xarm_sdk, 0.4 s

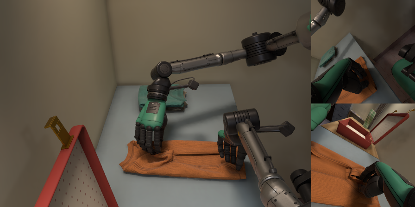R 524 -184 32, 1 15 -99, 30 94 14, 13, tips 15 33 124, 21 60 125, 4 60 125, -13 60 121, -28 62 110. L 307 -117 25, 0 6 -100, 14 99 5, 11, tips 15 -34 124, 21 -60 125, 4 -60 125, -12 -60 122, -28 -61 110. Base. Camera 498 539 630, 3 -85 -53, -100 0 -5
right.set_servo_cartesian([524.2, -184.0, 32.3, 171.7, -2.1, 162.6])
right.set_gripper_position(113)
right.move_thumb(14.5, 32.7, 124.4)
right.move_index(21.2, 60.5, 125.2)
right.move_middle(4.0, 60.4, 125.3)
right.move_ring(-12.6, 60.5, 121.5)
right.move_little(-28.0, 61.8, 109.6)
left.set_servo_cartesian([306.6, -117.3, 24.6, 176.9, -0.6, 172.0])
left.set_gripper_position(96)
left.move_thumb(15.3, -33.8, 124.5)
left.move_index(20.7, -59.6, 125.2)
left.move_middle(3.9, -59.7, 125.2)
left.move_ring(-12.2, -59.7, 121.8)
left.move_little(-27.6, -60.7, 109.5)
base.move(0.0, 0.0, 0.0)

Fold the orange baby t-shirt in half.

right.set_servo_cartesian([522.6, -188.9, 32.4, 173.7, -1.7, 162.6])
right.set_gripper_position(202)
right.move_thumb(14.6, 28.1, 124.5)
right.move_index(21.1, 65.8, 125.3)
right.move_middle(4.0, 65.7, 125.5)
right.move_ring(-12.6, 66.1, 121.5)
right.move_little(-27.6, 68.2, 109.7)
left.set_servo_cartesian([306.3, -124.1, 24.6, 178.4, -0.5, 171.9])
left.set_gripper_position(190)
left.move_thumb(15.3, -28.4, 124.5)
left.move_index(21.0, -64.9, 125.1)
left.move_middle(3.9, -64.9, 125.2)
left.move_ring(-12.2, -64.8, 121.8)
left.move_little(-27.6, -67.7, 109.5)
base.move(0.1, 0.1, 0.0)
